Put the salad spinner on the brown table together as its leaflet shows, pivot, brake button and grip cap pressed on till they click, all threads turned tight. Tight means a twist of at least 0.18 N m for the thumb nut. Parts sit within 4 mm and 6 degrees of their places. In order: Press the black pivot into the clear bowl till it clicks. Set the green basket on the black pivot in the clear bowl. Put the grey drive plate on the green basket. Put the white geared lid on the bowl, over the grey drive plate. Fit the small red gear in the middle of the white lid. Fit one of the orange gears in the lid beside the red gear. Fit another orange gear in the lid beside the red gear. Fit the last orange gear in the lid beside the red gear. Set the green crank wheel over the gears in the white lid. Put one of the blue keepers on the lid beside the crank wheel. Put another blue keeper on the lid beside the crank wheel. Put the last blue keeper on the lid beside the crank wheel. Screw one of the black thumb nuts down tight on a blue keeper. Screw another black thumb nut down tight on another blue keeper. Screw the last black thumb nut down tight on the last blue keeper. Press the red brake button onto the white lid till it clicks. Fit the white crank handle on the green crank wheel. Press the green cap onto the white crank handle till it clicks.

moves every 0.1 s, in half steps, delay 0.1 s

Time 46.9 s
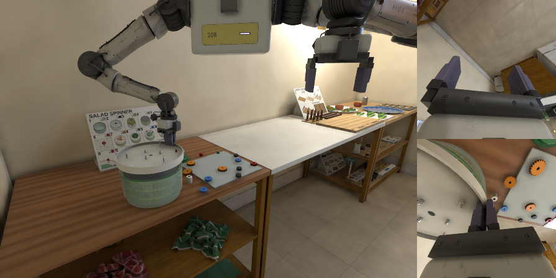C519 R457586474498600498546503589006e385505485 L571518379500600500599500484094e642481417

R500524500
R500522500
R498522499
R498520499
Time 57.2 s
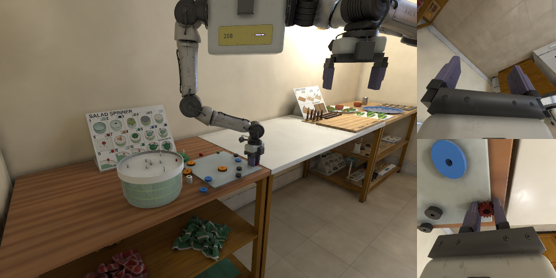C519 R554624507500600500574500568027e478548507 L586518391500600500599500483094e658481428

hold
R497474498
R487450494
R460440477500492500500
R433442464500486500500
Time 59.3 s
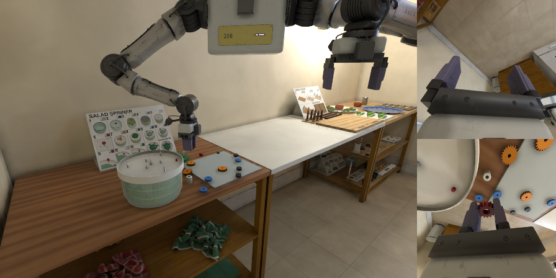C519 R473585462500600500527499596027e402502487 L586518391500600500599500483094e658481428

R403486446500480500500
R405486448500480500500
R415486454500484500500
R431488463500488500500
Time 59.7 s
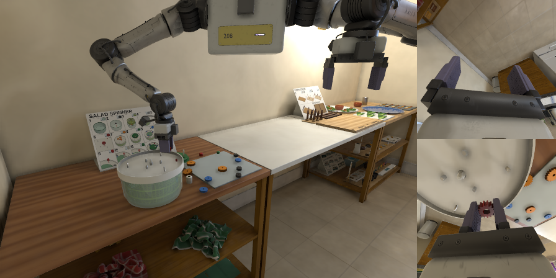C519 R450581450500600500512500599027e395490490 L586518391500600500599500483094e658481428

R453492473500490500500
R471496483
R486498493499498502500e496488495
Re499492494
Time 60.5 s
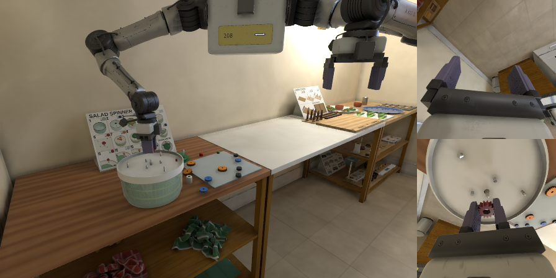C519 R443580446500600500507500600027e393486490 L586518391500600500599500483094e658481428

hold
R498520503501498498500
R497538505501496498500
R498540503
R499534502
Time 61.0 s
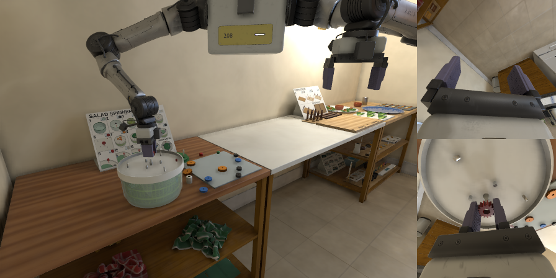C519 R442586447500600501505499600027e395489489 L586518391500600500599500483094e658481428

R500530500
R500528500
R500526500
R500522500
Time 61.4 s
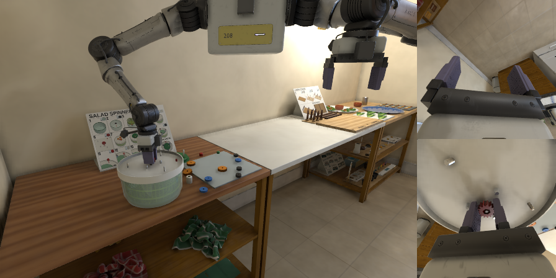C519 R442593447500600501505499600027e397492488 L586518391500600500599500483094e658481428

R500512500
R500504500
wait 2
R500502500500500500510
R500502500500500500509
hold
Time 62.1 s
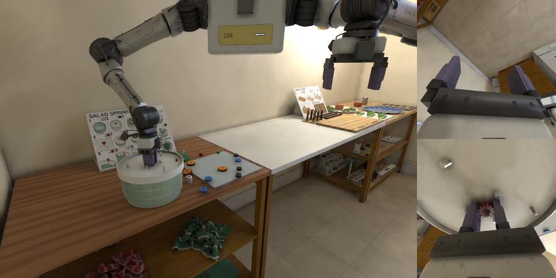C519 R442594447500600500505500600027e397493487 L586518391500600500599500483094e658481428

hold
hold
hold
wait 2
R502474501
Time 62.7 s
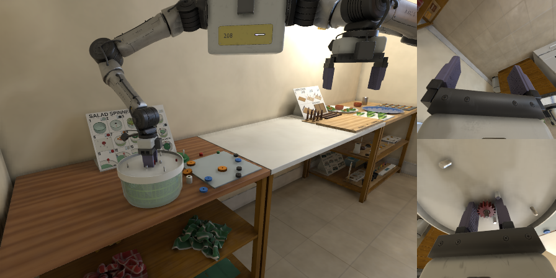C519 R442594447500600500505500600036e397493487 L587518391500600500599500483094e658481428

R504450508500500500521
R515448535500496500500
R533464566500492500500
R546484589500488500500
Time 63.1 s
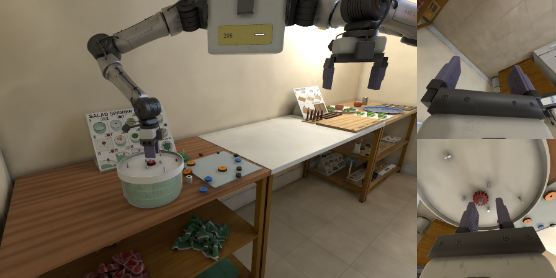C519 R446585454500600500502500600041e394489492 L586518391500600500599500483094e658481428

R549502596500488500500
R550512597500488500500
R550518597500488500500e506526519
R549526596500488500500
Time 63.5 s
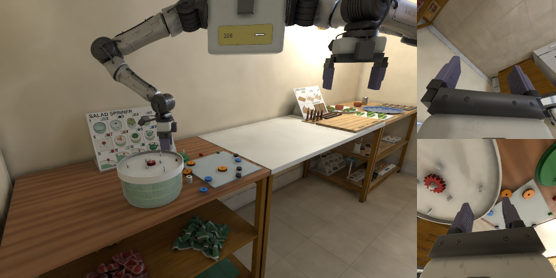C519 R458587477500600500492500600057e394493498 L586518391500600500599500483094e658481428

R548536593501488498500
R546548589501490498500
R543560582500492500500
R539568577500492500500
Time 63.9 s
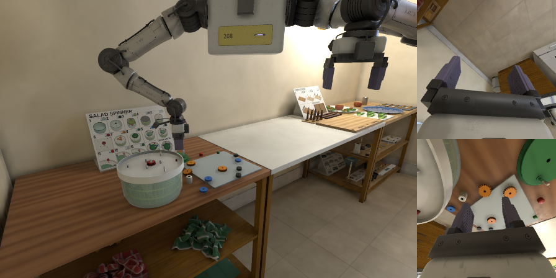C519 R466596494500600500485500599057e400504502 L586518391500600500599500483094e658481428

R537570571500492500500
R532562563500492500500
R527552552500492500500e534542506
R517538536
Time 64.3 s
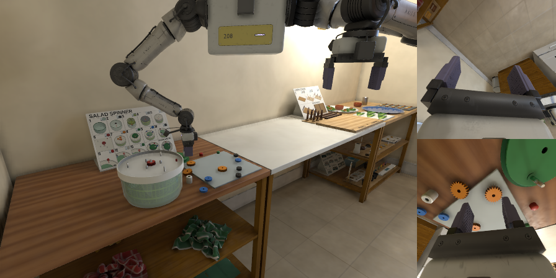C519 R473610508500600500479500598057e408515505 L586518391500600500599500483094e658481428

R509522518500498500500
R505510511
hold
hold
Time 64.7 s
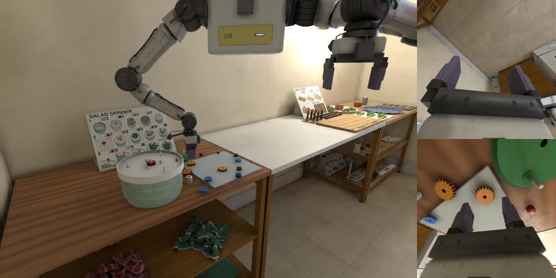C519 R475613511500600500478500598057e410518506 L586518391500600500599500483094e658481428

hold
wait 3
R498518496
R496534492
R497542493
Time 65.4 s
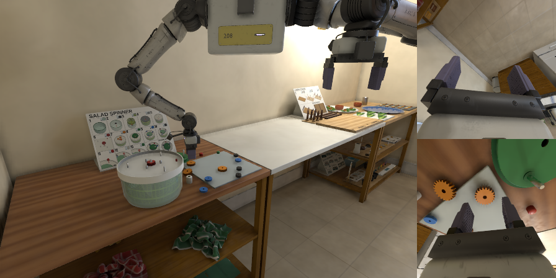C519 R474617510500600500478500598057e411519505 L586518391500600500599500483094e658481428

R498540499
R500530500
R500520500
R500510500
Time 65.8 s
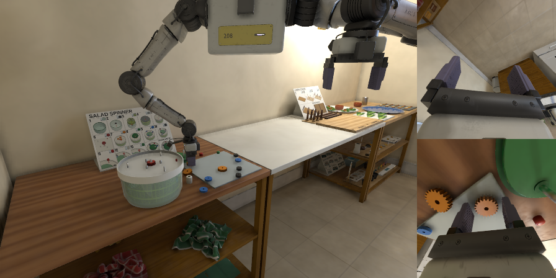C519 R474623509500600500478500598057e414522505 L587518391500600500599500483094e658481428

hold
hold
R500500500501500503460
R500500500501500503460
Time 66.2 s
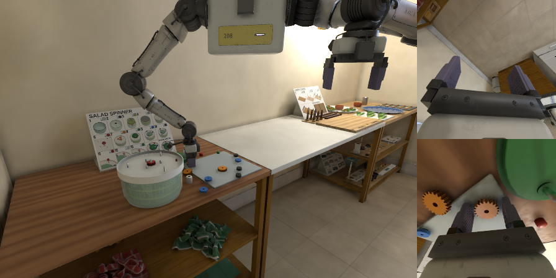C519 R474624510500600500478500598057e415522505 L586518391500600500599500483094e658481428

R500500500500500500460
hold
hold
R500500500500500500460
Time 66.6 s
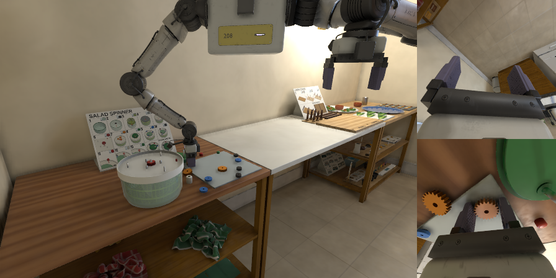C519 R474624509500600500478500598040e415522505 L586518391500600500599500483094e658481428

R500500500500500500460
hold
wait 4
R501476498
R499448494
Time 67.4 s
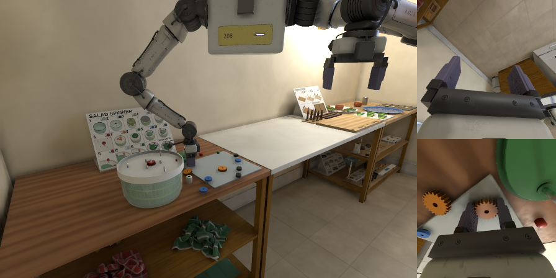C519 R474624509500600500478500598040e414521505 L587518391500600500599500483094e658481428

R491422484
R487406472
R485400461500502500500e454444486
R482406452
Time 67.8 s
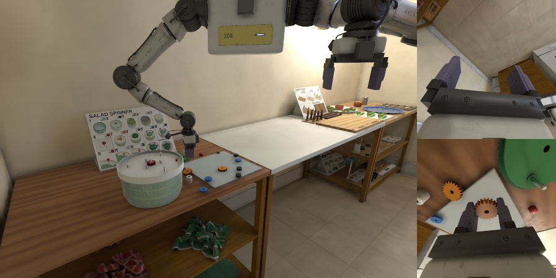C519 R473606505500600500479500598040e405511504 L586518391500600500599500483094e658481428

R476416435
R470428424500502500500
R466448411
R464464403500504500500
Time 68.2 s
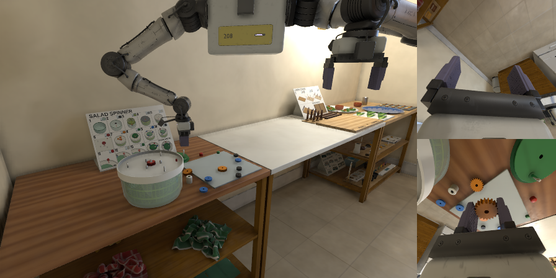C519 R467589491500600500480500598040e397499500 L586518391500600500599500483094e658481428

R462476399
R460482398500502500500
R460484398500502500500e494470462
R462482399500504500500e497472462
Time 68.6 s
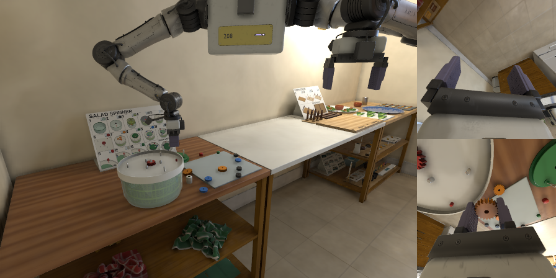C519 R458583467500600500482499598040e395492493 L586518391500600500599500483094e658481428

R466484411e500480468
R473488429e500486476
R480492450
R488494468
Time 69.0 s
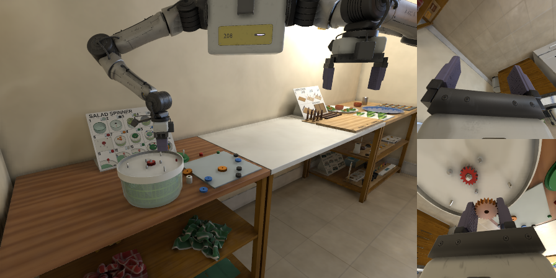C519 R452581452500600501483499599040e395489488 L586518391500600500599500483094e658481428

R495498487499502502500
hold
hold
hold
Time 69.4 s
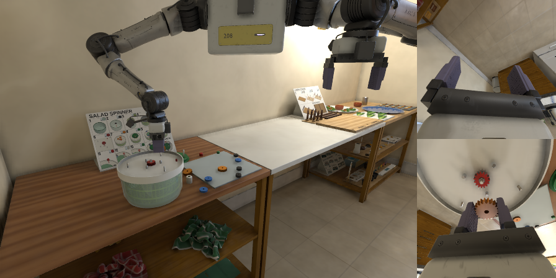C519 R451580449499600500484500599040e395489487 L586518391500600500599500483094e658481428

hold
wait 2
R500520500501498498500
R497538501
R500542500
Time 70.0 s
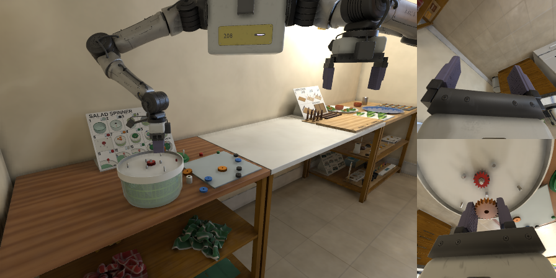C519 R451583449500600501483499599040e396490486 L586518391500600500599500483094e658481428

R499538502498500499500
R500534500
R500528500
R500524500
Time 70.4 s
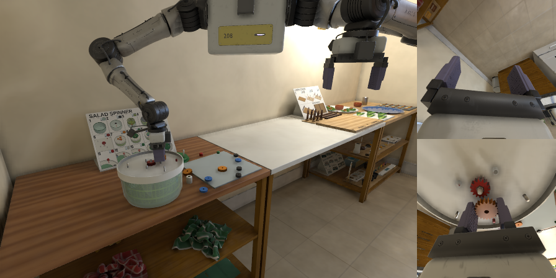C519 R451592449501600500483500599040e398494485 L586518391500600500599500483094e658481428

R500518500
R500510500
R500504500
hold
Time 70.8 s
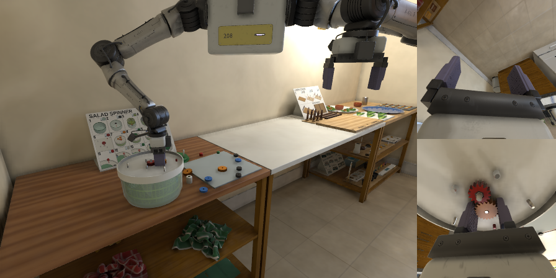C519 R451594449501600500483500599040e399496485 L586518391500600500599500483094e658481428

hold
R500504500500500500510
hold
hold
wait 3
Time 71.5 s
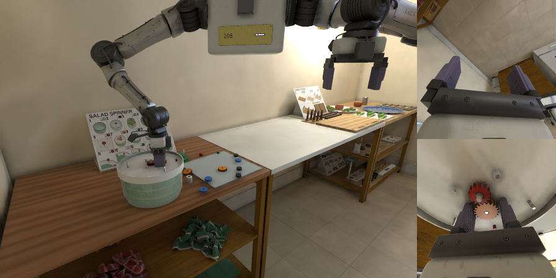C519 R451594449501600500483500599050e399496485 L586518391500600500599500483094e658481428

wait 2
R500474500
R501450503500502500507
R505442511500516500500
R511448522500534500500
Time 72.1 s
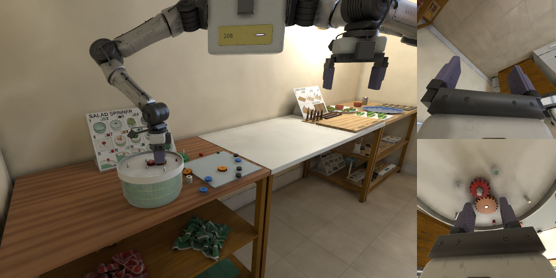C519 R451586450501600500488500599051e396492487 L586518391500600500599500483094e658481428

R517466528500554500500
R517486531500570500500e496504519
R520500535502576501500
R520504538500576500500
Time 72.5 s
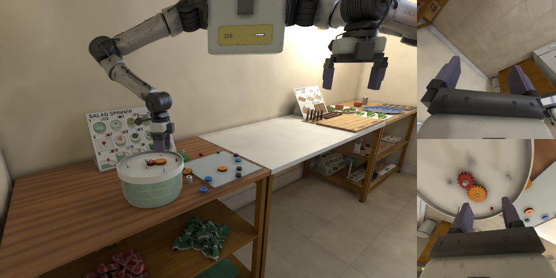C519 R455582457500600500535500594057e395492492 L586518391500600500599500483094e658481428

R522506539500576500500
R521506541501578498500
R522508539501576498500
R520510538500576500500
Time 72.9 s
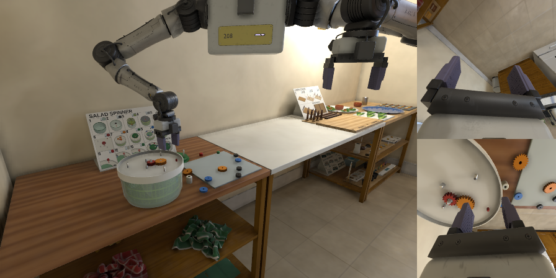C519 R459583465501600500580499559057e396497499 L586518391500600500599500483094e658481428

R520512535500576500500
R519514532500578500500e509520523
R517516531500576500500e510522521
R517522531500576500500e512526525
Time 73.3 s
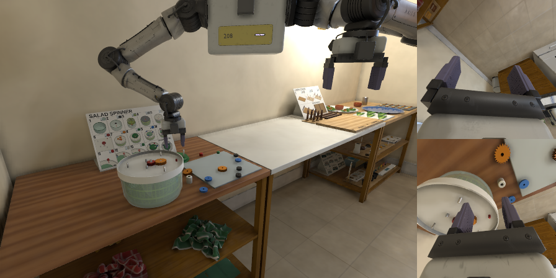C519 R463585472500600500599500513057e398502504 L586518391500600500599500483094e658481428

R522540539500578500500
R526558547500578500500
R527578550500574500500
R522590542500568500500
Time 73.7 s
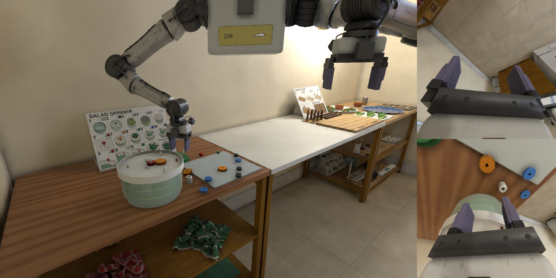C519 R469598482500600500587500451057e404511512 L586518391500600500599500483094e658481428

R518586534500558500500
R514572526500548500500
R508548517500534500500e525524512
R505530511500520500500
